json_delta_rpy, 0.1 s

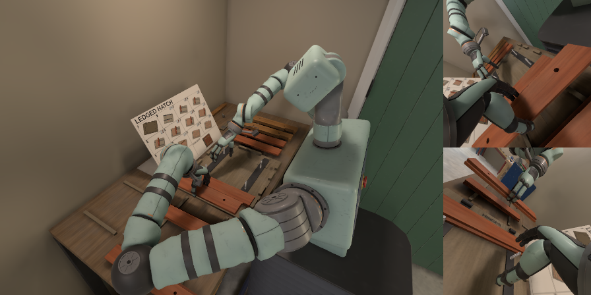R 442 -86 97, 5 11 -99, 39 91 12, 70, tips 13 -2 105, 18 81 105, 3 81 105. L 406 124 117, 0 10 -99, 0 99 10, 52, tips 13 -7 105, 17 -72 105, 3 -73 105. Base. Camera 57 564 713, 41 -68 -60, -85 -52 1

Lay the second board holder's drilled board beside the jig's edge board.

{"right": {"position": {"x": 5.6, "y": -12.6, "z": 4.5}, "rotation": {"roll": -1.0, "pitch": 0.5, "yaw": -3.4}}, "left": {"position": {"x": 0.3, "y": -19.9, "z": -2.6}, "grip": 0.47}}
